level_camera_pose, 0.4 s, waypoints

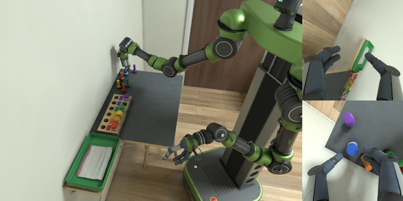R -194 967 1376, 0 100 0, 47 0 -88, 47, tips 0 -33 145, 12 32 146, -12 32 146. L 92 883 545, -67 71 -23, -67 -71 -23, 60, tips 0 39 145, 12 -38 146, -12 -38 147. Base. Camera 1045, 0 69 72, 100 0 0
R452742594500600500547500412047t500500500i500500500m500500500 L523721386433571477433429477060t500500500i500500500m500500500 B500500500

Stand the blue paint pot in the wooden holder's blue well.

R452750595500600500547500412047
